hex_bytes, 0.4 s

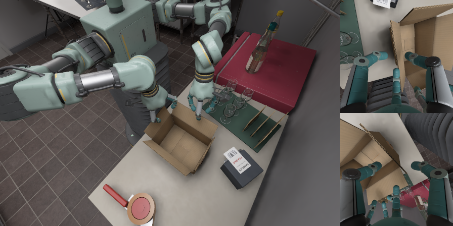R -64 511 355, 14 98 16, 27 -19 94, 75, tips 0 -45 146, 39 22 147, -39 23 146. L 89 512 339, -1 97 -23, -29 -22 -93, 45, tips 0 30 147, 26 -15 147, -26 -15 147. Base. Camera 754, -5 83 55, 100 6 0

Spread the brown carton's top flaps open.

80380880280080080079680080080080080080080080080080180D7FE800800800AEE800800800800800800800800800800800800
